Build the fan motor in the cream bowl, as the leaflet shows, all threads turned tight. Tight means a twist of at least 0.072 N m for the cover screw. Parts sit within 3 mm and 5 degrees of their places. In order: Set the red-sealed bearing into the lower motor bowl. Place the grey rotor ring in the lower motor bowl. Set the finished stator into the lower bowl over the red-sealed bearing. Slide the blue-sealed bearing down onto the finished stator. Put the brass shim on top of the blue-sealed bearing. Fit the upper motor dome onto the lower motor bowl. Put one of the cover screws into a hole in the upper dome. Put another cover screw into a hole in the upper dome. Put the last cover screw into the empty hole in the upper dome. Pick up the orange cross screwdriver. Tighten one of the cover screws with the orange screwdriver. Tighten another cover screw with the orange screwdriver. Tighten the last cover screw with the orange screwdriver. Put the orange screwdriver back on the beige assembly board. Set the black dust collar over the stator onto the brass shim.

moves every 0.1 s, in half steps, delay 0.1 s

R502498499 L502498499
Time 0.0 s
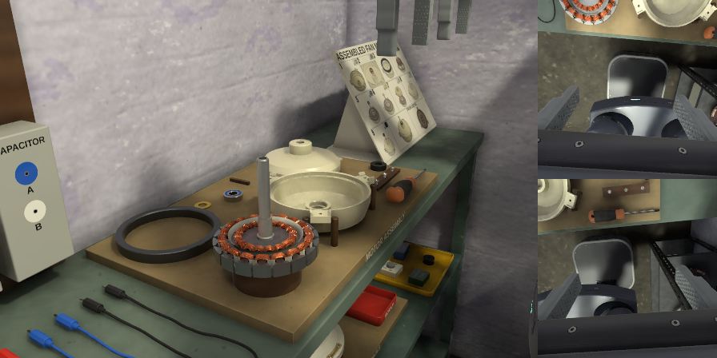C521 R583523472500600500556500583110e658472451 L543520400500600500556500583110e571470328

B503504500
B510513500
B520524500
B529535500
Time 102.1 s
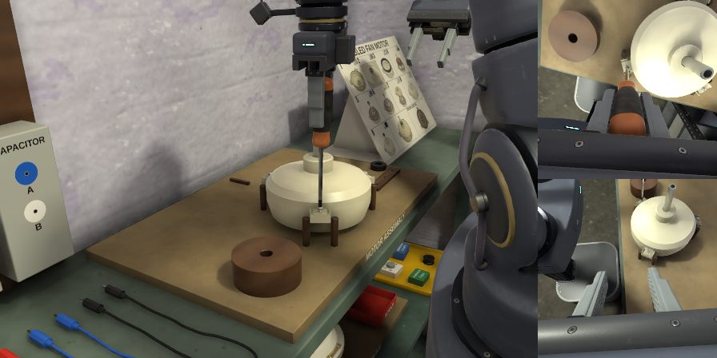C521 R572535476461571442417499556047e629460447 L519548422500600500555500583029e536456353

L502506499502604499500
L501506497502606499500
L502504496502608499500
L503504498502608499500
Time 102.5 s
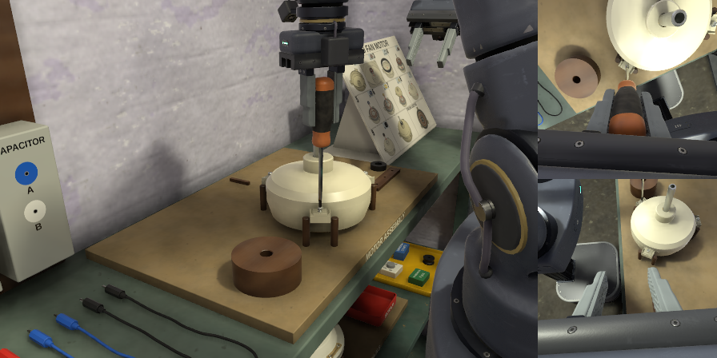C521 R572535476461571442417499556047e629460447 L520548422500600500597500522029e530457351

L503504498502606499500
L503504498502604499500
L502504496502606499500
L502504496502606499500
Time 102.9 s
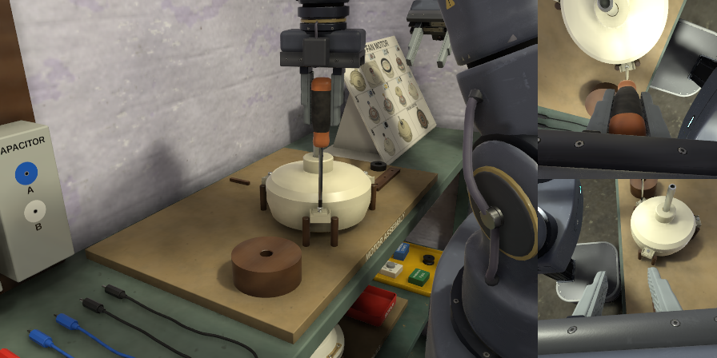C521 R572535476461571442417500556047e629460447 L520548422499600500586500448029e524458350

L502504496502608499500e479508496
L502504496502608499500
L502504496502606499500
L502504496502606499500
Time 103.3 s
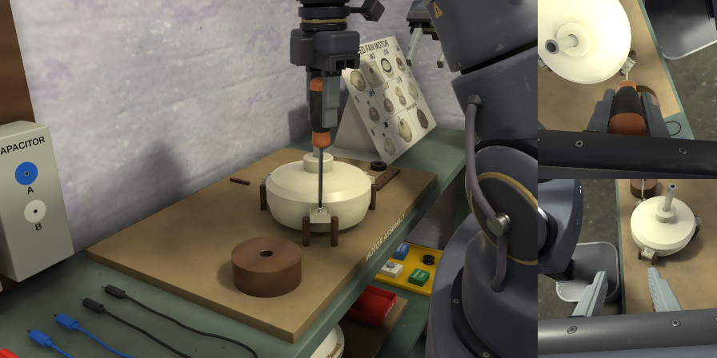C521 R572535476461571442417500556047e629460447 L520548421499600500524500403029e520460348

L501504495502604499500
L501504495501600497500
L502498496499566498500
L502492496499522498500
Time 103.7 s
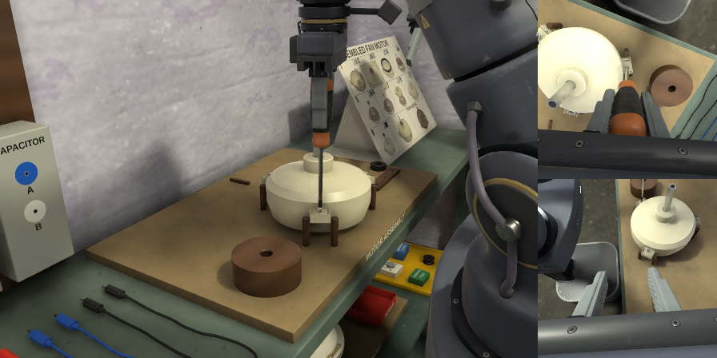C521 R572535476461571442417499556047e629460447 L520548421499600500455500411029e515462347

L502490496502488499500
L502490496502466499500
L501494497500434500500
L500496500500404500500
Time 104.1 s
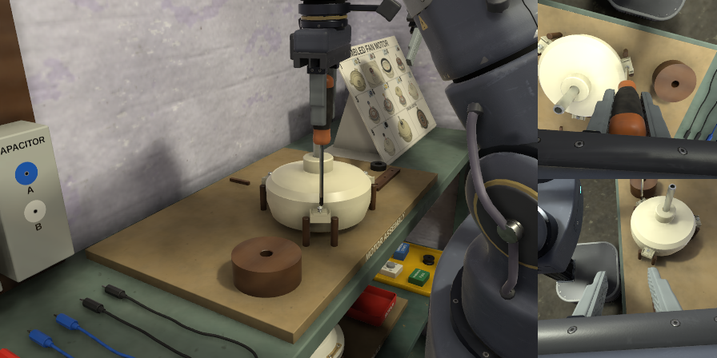C521 R572535476461571442417499556047e629460447 L520546421500600500467500406029e517461347

L500496500500388500500
L502496499500386500500
L502498499500390500500
L500498500500388500500
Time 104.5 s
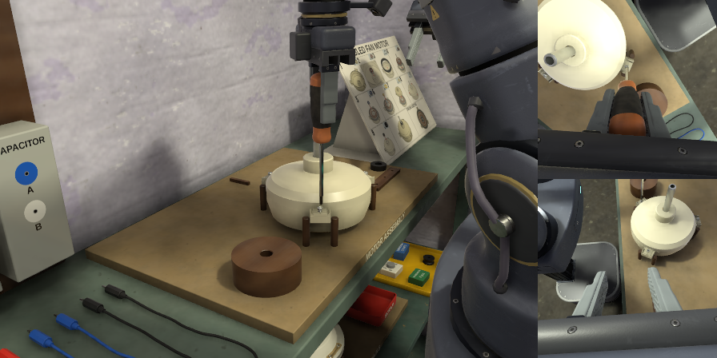C521 R572535476461571442417500556047e629460447 L520546421500600500546500411029e522459348

L497498499500390500500
L499498498500386500500
L499498498500388500500
L499498498500386500500
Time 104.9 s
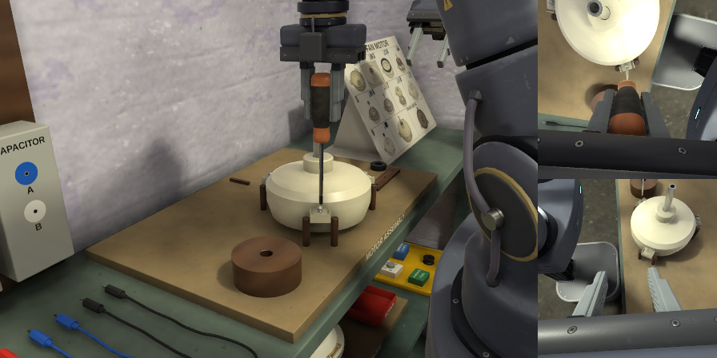C521 R572535476461571442417500556047e629460447 L520546422500600500596500473029e527457350

L498500497500386500500e533492509
L498500497501390502500
L500498496501388502500
L500498496500388500500
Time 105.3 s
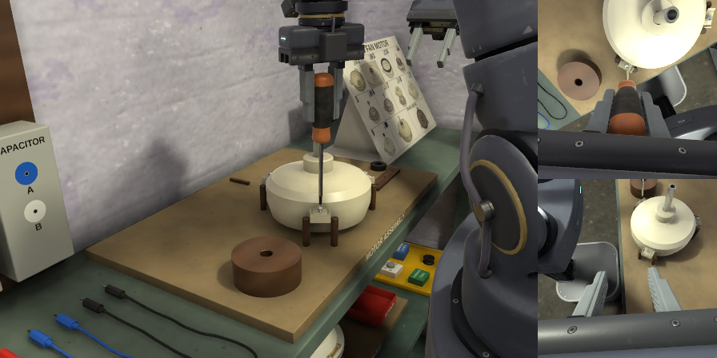C521 R572535476461571442417500556047e629460447 L519546422500600500584500554029e534456351

L498498497500388500500
L498498497500388500500
L500498496500388500500
L501498495502388499500
